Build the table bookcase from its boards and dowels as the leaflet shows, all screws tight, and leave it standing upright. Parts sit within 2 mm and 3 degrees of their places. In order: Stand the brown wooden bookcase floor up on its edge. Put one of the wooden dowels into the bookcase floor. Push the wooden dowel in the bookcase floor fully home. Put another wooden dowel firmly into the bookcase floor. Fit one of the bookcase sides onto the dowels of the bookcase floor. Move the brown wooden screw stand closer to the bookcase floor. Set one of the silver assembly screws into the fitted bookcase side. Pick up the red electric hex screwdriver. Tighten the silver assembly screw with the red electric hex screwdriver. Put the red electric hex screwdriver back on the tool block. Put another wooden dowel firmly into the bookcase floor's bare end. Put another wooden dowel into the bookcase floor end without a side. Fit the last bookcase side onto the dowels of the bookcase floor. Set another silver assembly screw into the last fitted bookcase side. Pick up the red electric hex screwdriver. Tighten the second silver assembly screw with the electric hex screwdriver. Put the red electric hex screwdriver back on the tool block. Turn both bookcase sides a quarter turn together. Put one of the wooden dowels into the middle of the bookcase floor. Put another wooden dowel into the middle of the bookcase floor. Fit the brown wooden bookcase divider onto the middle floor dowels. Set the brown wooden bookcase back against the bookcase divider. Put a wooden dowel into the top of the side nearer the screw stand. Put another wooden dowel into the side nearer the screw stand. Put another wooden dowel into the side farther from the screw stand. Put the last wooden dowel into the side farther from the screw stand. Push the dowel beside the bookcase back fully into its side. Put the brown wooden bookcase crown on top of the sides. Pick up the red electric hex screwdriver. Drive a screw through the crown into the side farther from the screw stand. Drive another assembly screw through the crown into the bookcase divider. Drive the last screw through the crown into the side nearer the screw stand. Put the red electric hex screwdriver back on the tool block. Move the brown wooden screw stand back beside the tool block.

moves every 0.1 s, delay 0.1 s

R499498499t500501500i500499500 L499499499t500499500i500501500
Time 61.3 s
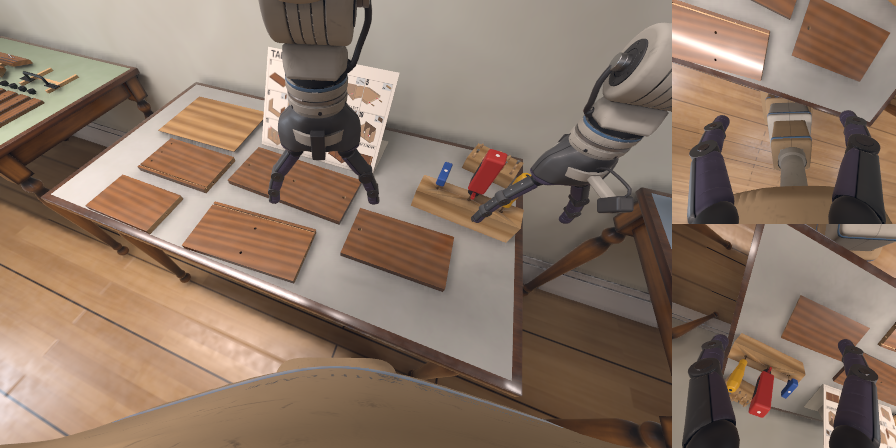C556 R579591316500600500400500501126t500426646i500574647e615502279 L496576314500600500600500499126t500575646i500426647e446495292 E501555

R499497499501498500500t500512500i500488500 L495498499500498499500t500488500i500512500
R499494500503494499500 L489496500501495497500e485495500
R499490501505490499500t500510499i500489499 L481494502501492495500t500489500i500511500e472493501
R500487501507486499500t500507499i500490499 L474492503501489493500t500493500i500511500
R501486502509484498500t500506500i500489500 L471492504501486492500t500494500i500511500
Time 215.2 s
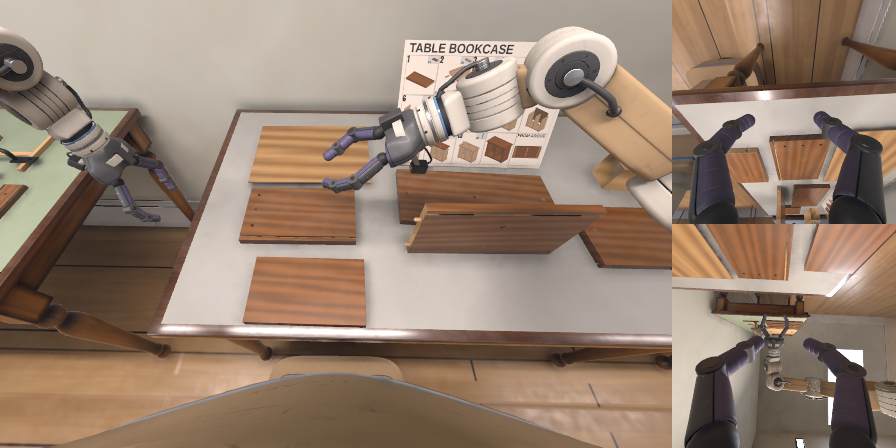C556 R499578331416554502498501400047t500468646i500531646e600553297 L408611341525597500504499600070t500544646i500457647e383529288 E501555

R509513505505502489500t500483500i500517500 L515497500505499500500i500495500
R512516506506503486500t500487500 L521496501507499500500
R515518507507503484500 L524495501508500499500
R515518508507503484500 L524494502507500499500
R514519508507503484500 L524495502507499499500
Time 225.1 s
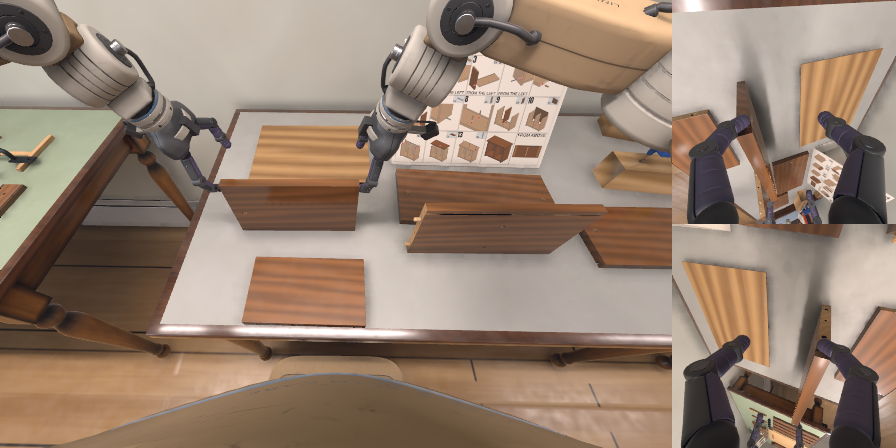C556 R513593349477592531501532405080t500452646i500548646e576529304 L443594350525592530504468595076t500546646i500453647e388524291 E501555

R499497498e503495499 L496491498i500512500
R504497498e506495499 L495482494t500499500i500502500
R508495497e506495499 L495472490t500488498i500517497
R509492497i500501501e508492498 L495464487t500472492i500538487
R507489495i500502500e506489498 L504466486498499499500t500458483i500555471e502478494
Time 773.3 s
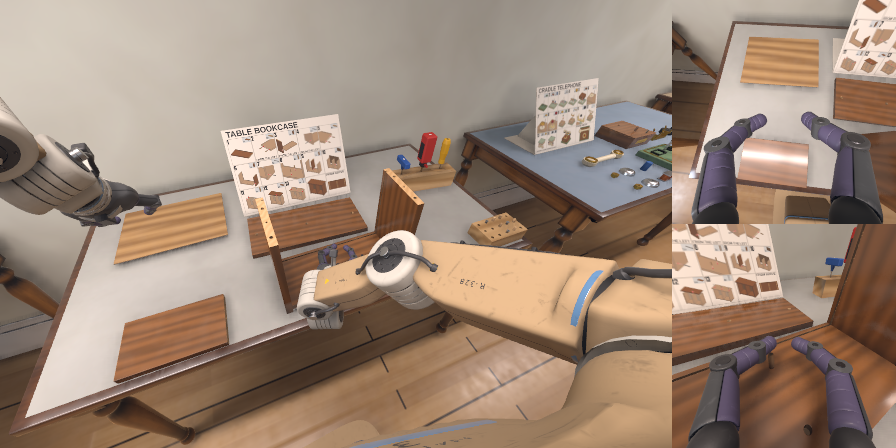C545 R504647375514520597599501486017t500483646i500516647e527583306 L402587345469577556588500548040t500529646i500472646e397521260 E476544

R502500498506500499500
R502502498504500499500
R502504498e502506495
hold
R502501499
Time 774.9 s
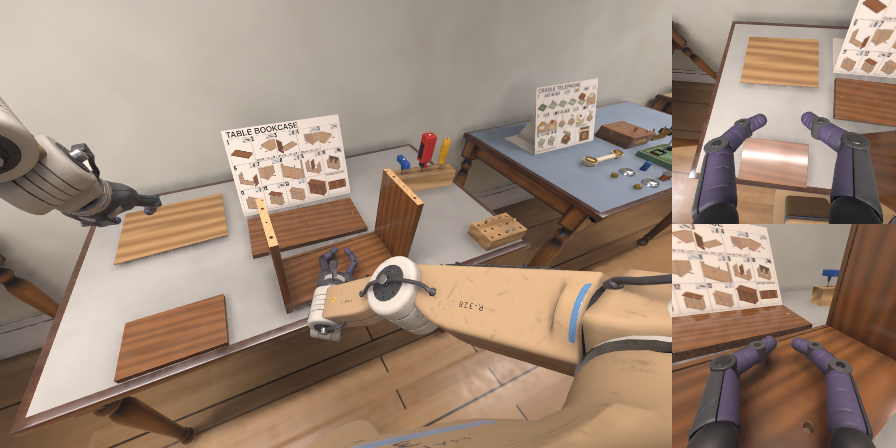C545 R504650375514511598599501486016t500484646i500516647e528589301 L402587345469577556588500548040t500529646i500472646e397522261 E476544

R502508498
R501508498e501507493
R502509498t500498501e503506495
R503509498498499499500t500497501
Rt500496501
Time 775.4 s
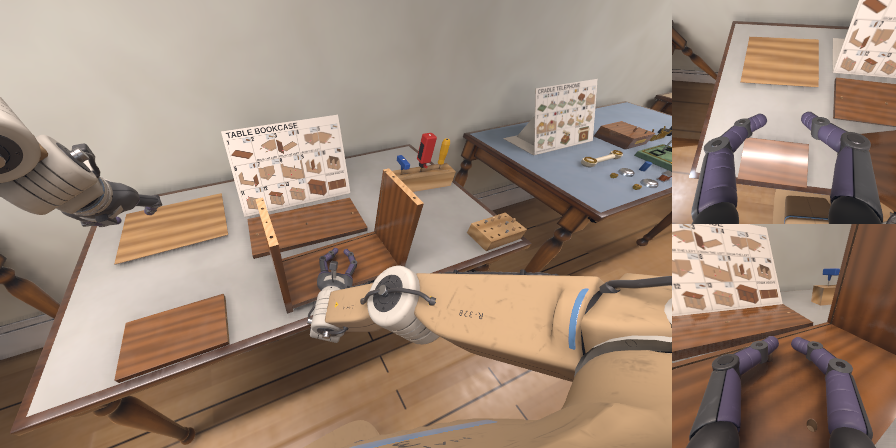C544 R504652376514511598599501486015t500485646i500516647e528591300 L402587345469577556588500548040t500529646i500472646e397522262 E476544

hold
Rt500495501
hold
R502505496
R502500495t500495502
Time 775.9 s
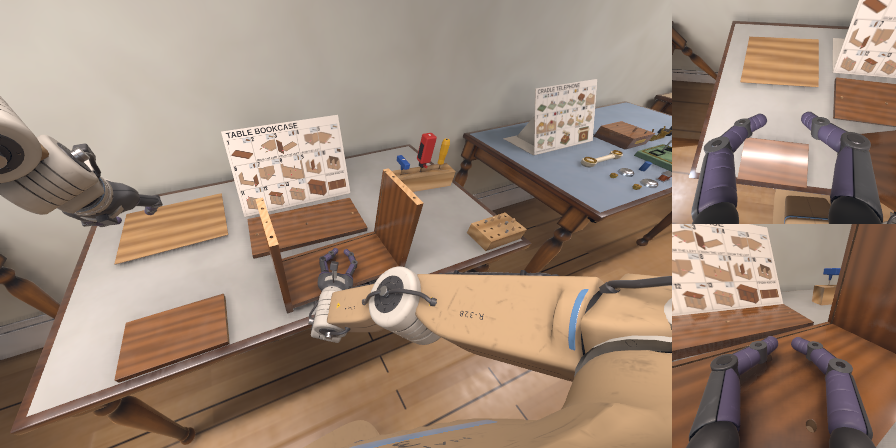C544 R504652376513511599599502487015t500485645i500516647e528590300 L401587346469577556588500548040t500529646i500472646e397522262 E476544

R502492494t500495502
R501484494t500495502
R501481495
R501487496t500502499
Rt500504499
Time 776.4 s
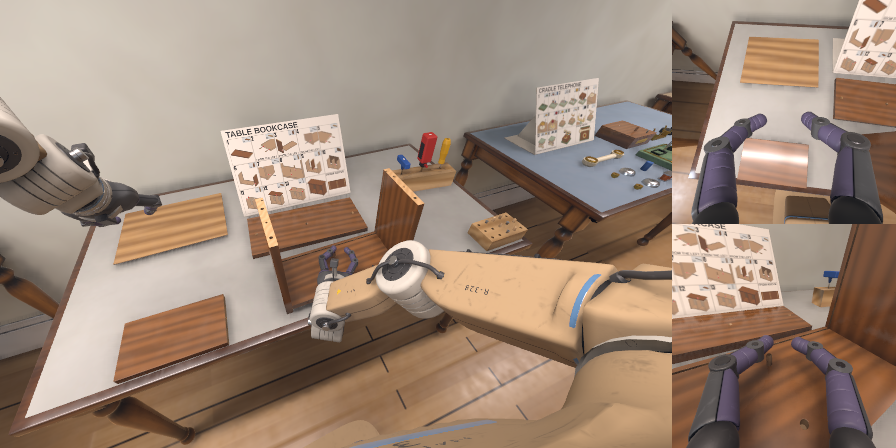C545 R504647373513513598599500487021t500480647i500516647e531585307 L402587345469577556588500548040t500529646i500472646e397522260 E476544

hold
R501498499
B497498504
B487492516
B474485533
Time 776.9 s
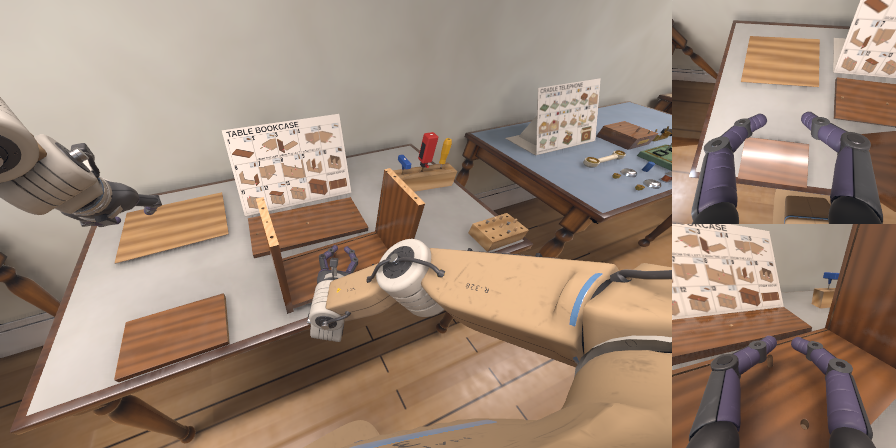C545 R504647372513513598599500487017t500483647i500516647e533585306 L402588344469577556588500548040t500529646i500472646e398521259 E476544

B464479545
B463478547
B470482538
B482490522
hold
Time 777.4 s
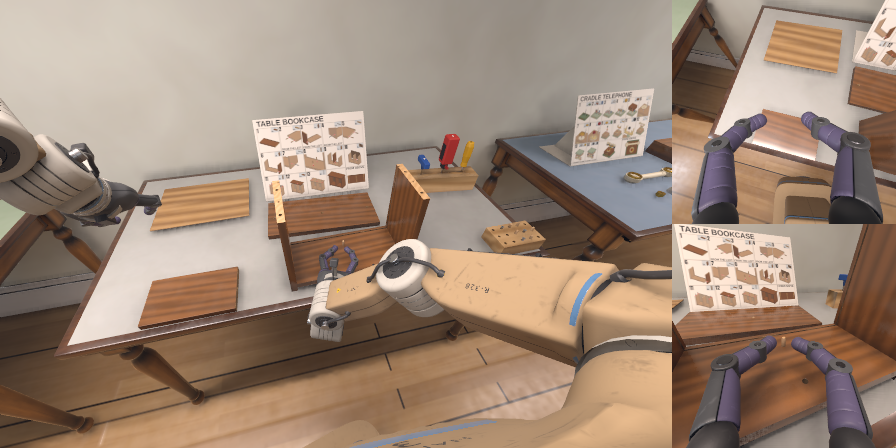C544 R503646374513512598599500487017t500483647i500516647e529585309 L401587346469576557588500548040t500529646i500472646e395522262 E476544

hold
hold
hold
hold
hold
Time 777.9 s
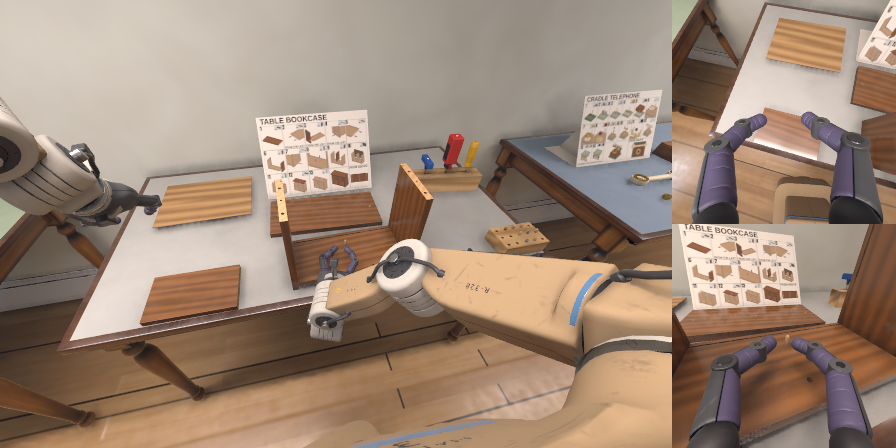C545 R504646373513512598599500487017t500483647i500516647e531585307 L402587345469576556588500548040t500529646i500472646e397522260 E476544

hold
hold
hold
R503497498
R510493492497503499500
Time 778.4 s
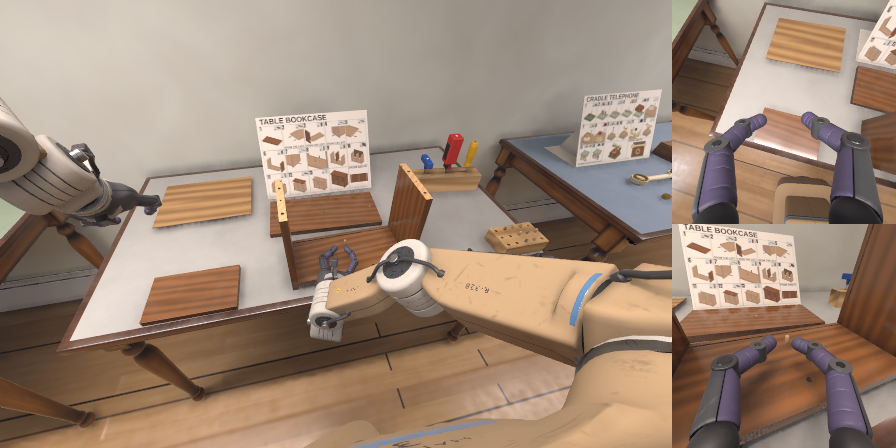C545 R504646373513512598599500487017t500483647i500516647e532585308 L402587345469577556588500548040t500529646i500472646e397522260 E476544

R519488486494505498500
R530482481491507497500
R539477479489509497500
R546475482490509498500
R551476487492509498500e566514495
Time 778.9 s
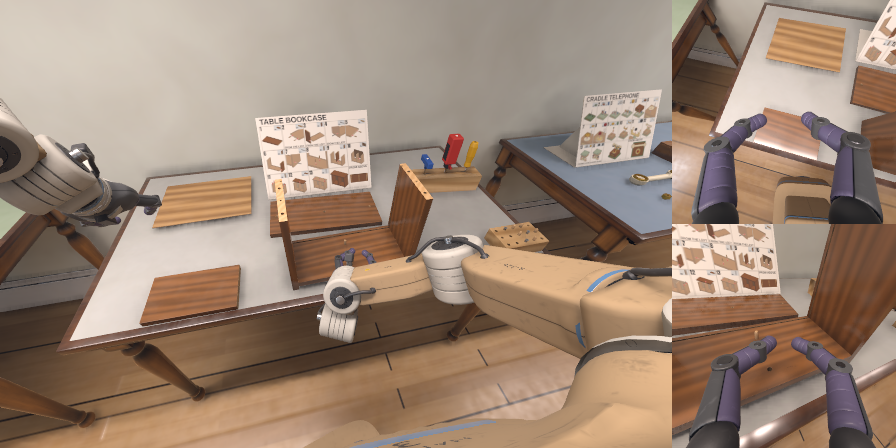C545 R520638363525529592597493476017t500483647i500516647e557590313 L402587345469577556588500548040t500529646i500472646e397522260 E476544

R554480489492508499500e564503496
R555483491492507499500e560497494
R555486494493506500500e556495489
R554488496494505500500
R555489498494505501500
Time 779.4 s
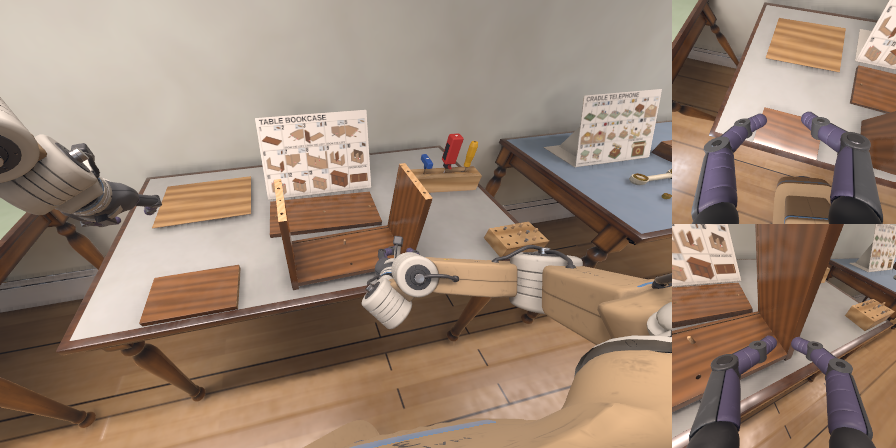C545 R549630360536542583593488466017t500483647i500516647e589589307 L402587345469577556588500548040t500529646i500472646e397522260 E476544

R555491500494504501500
R555492502494504501500
R555493503494503502500
R553494504495502502500
R553494506496502502500
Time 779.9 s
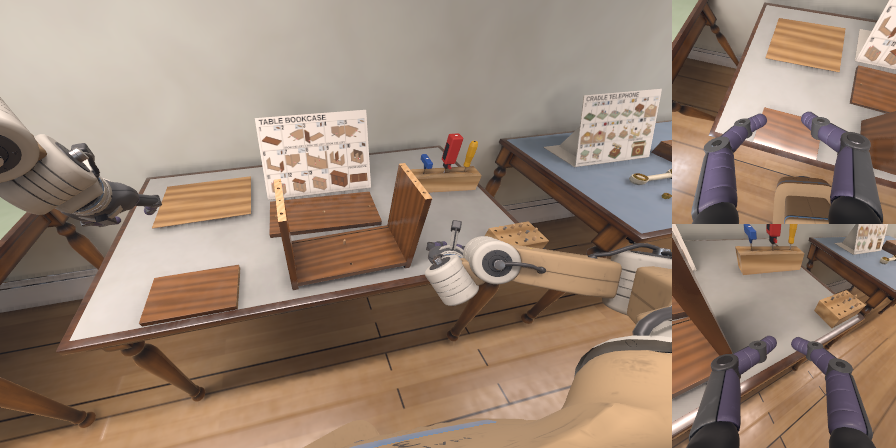C545 R579628361539553576592487462017t500483647i500516647e615575298 L401587345469577556588500548040t500529646i500472646e396522261 E476544

R553496508496502503500
R553497510496501503500
R554499511496501503500
R554501512496501504500
R553502513497500504500
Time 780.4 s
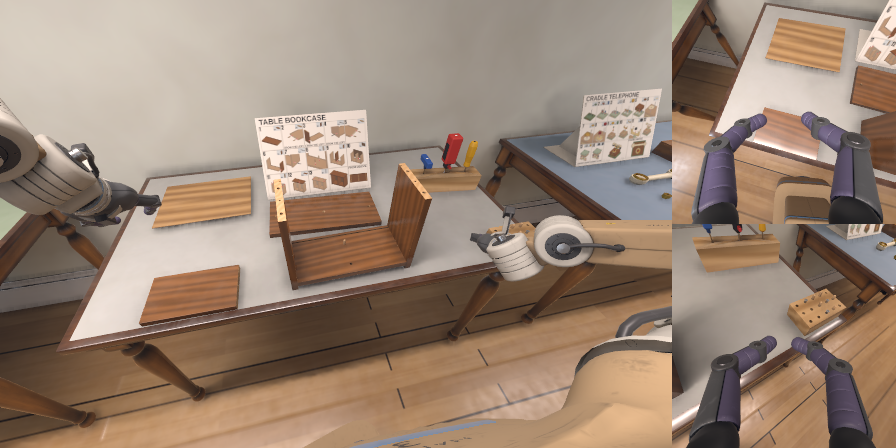C545 R607628367538560570591489460017t500483647i500516647e627550295 L401587345469577556588500548040t500529646i500472646e396522260 E476544

R553502516498499504500
R549503519498498504500
R549505522498498504500
R545509525499497504500
R541512529500496504500
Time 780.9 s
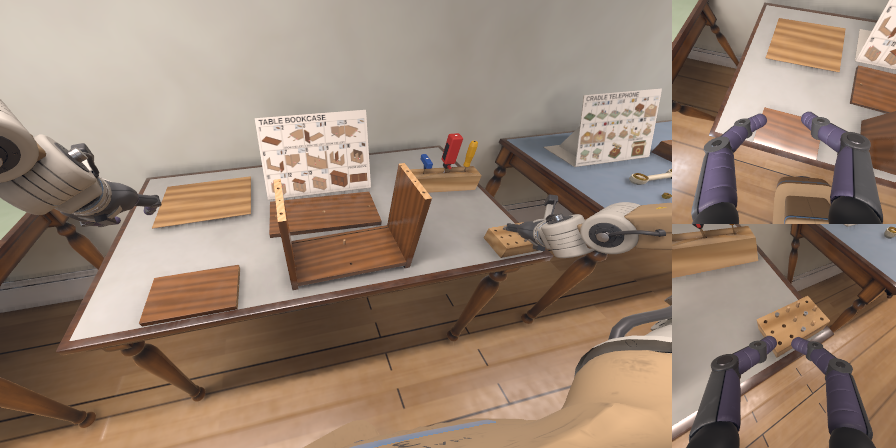C545 R634631380531565569593495463017t500483647i500517647e628543294 L401587345469577556588500548040t500529646i500472646e396522260 E476544

R533514531502496503500
R522516530502496503500
R513518524502496502500
R506519516501497501500
R501517507
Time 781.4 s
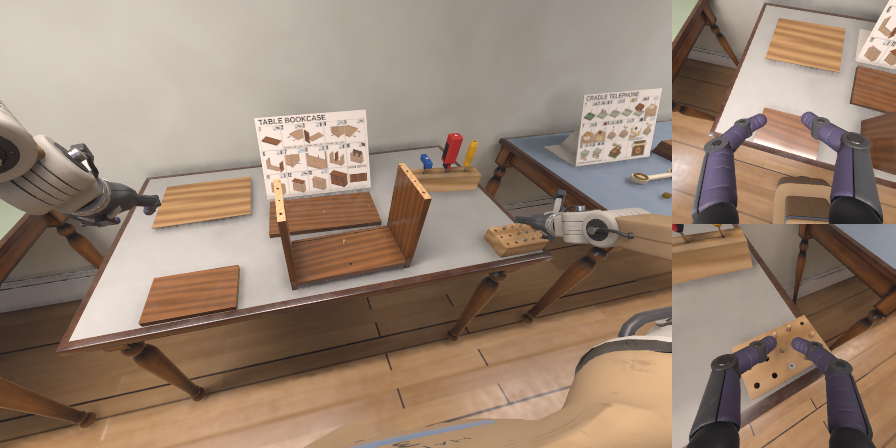C545 R646640395523564573596500470017t500483647i500517647e622562297 L401587345469577556588500548040t500529646i500472646e396522260 E476544

R497514501
R497508498501500500500
hold
hold
hold
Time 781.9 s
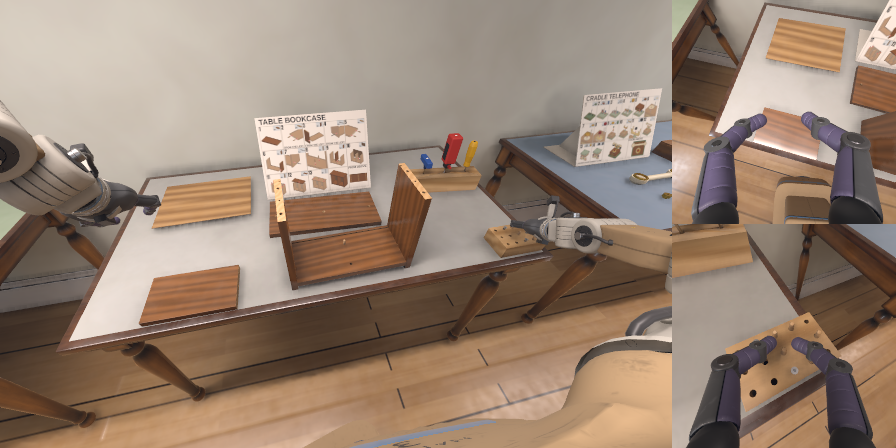C545 R645644395522564573596500471017t500483647i500517647e620567298 L401587345469577556588500548040t500529646i500472646e396522260 E476544

hold
hold
hold
hold
hold
R498497497
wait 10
R500502498
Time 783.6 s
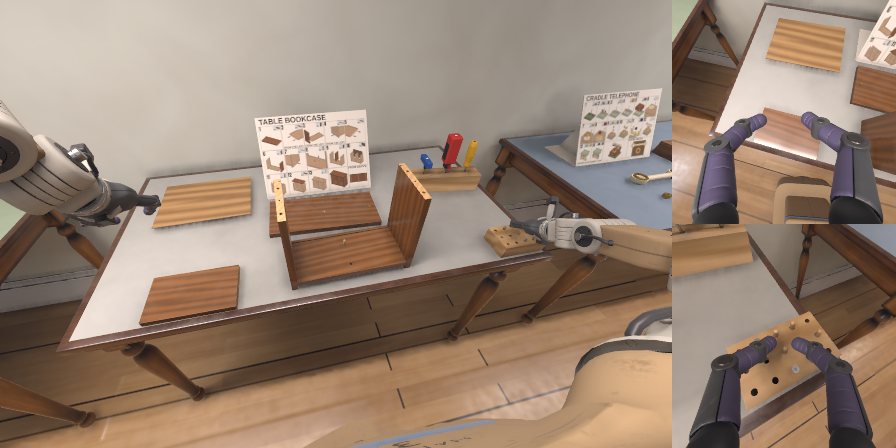C545 R645644395522564573596500471017t500483647i500517647e620566297 L401587345469577556588500548040t500529646i500472646e396522260 E476544

R500506499e492506507
R500507499500500500500
R501506499
R500506498
R500504498
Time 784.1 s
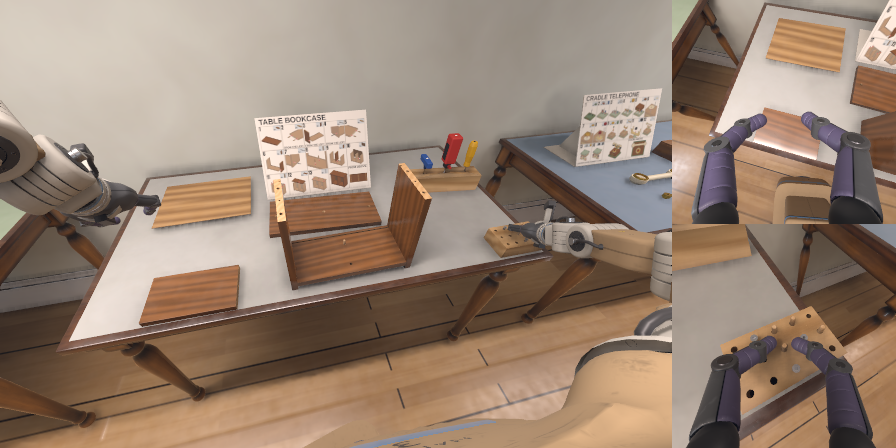C545 R646649395522564573596500471017t500483647i500517647e617570299 L401587345469577556588500548040t500529646i500472646e396522260 E476544

R499503498
R499501498
hold
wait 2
Rt500506500i500494500
hold
